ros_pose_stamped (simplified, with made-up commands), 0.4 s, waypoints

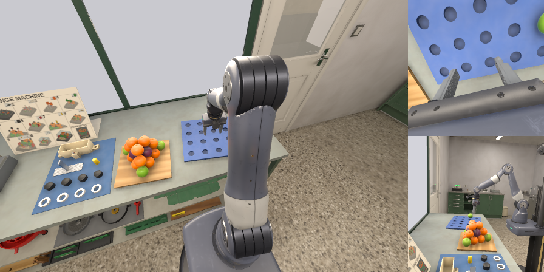R 515 -69 132, 9 0 -100, -8 -100 0, 70. Base. Camera 16 131 703, 63 -19 -75, -29 -96 0
pose: {position: {x: 0.5149, y: -0.0686, z: 0.1320}, orientation: {x: -0.998, y: 0.041, z: -0.047, w: 0.000}}
gripper: {position: 0.0703}
base: {forward: 0.0000, left: 0.0000, turn_left: 0.000}

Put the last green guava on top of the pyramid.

pose: {position: {x: 0.5196, y: -0.2117, z: 0.1103}, orientation: {x: -0.996, y: 0.072, z: -0.047, w: -0.006}}
base: {forward: -0.0001, left: 0.0001, turn_left: 0.000}
